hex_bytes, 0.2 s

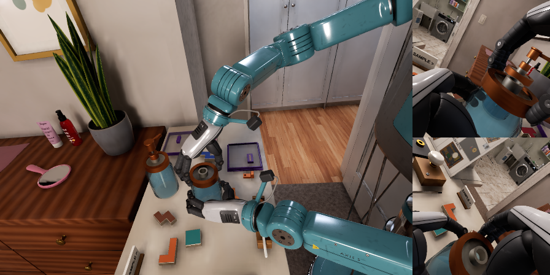R -62 390 385, 0 100 0, -92 0 -40, 66, tips 15 7 125, 24 88 125, 6 88 125. L -63 453 382, -34 31 89, 94 0 35, 73, tips 15 -2 124, 24 -90 125, 6 -91 126. Camera 521, -9 59 80, 99 14 0

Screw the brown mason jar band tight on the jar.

7FE80E8048027F8D1A768800800800800800800800800800800801801800800800635800800800800800800800800800
